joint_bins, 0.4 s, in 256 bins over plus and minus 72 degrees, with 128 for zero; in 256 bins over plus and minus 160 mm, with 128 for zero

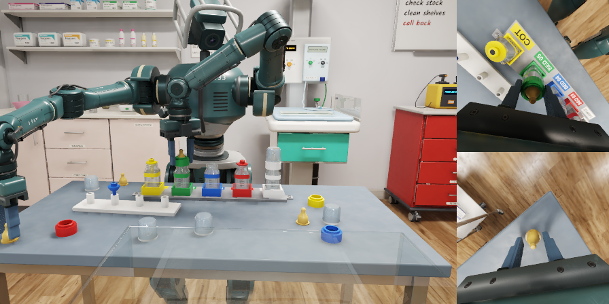R joints 86 30 -99 34 -83 81 -151, 626 -364 25, 0 0 -100, -43 -90 0, 39. L joints 126 1 -118 110 -60 57 126, 323 -37 113, 0 0 -100, -57 82 0, 44. Torso joints 348. Base. Camera 1267 150 354, -97 -5 -22, -5 100 1

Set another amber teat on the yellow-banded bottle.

127 127 128 127 128 127 128 49 117 133 137 128 117 139 49 79 128 128 128 128
